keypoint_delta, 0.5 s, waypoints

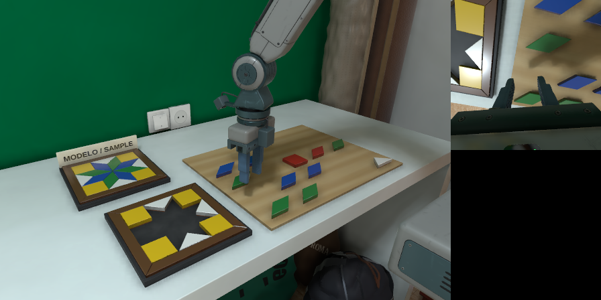R 55 341 615, 0 100 1, 61 -1 80, 40. Base. Camera 418, 0 42 91, 100 0 0

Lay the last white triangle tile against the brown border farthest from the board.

R639500567536501481466501516 B500500500
